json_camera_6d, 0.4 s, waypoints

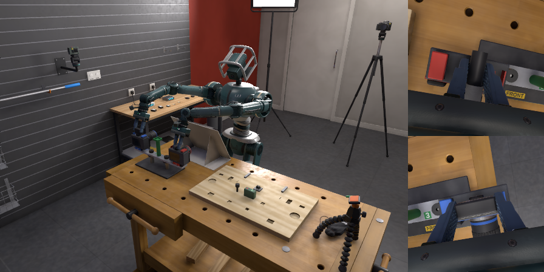R -438 -42 1956, -24 97 7, -79 -24 56, 53. L -163 63 1764, -26 96 6, -79 -25 56, 23. Base. Camera 969, -1 -92 -40
{"right": {"position": [-0.438, -0.042, 1.956], "rotation": [-0.559, -0.082, -0.825, -0.793, -0.240, 0.561], "gripper": 0.053}, "left": {"position": [-0.163, 0.063, 1.764], "rotation": [-0.558, -0.094, -0.825, -0.789, -0.247, 0.562], "gripper": 0.023}, "base": [0.000, 0.000, 0.000]}

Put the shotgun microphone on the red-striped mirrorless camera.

{"right": {"position": [-0.438, -0.044, 1.954], "rotation": [-0.562, -0.069, -0.825, -0.793, -0.238, 0.560], "gripper": 0.043}, "left": {"position": [-0.163, 0.060, 1.763], "rotation": [-0.564, -0.085, -0.821, -0.789, -0.239, 0.566], "gripper": 0.000}, "base": [0.000, 0.000, 0.000]}
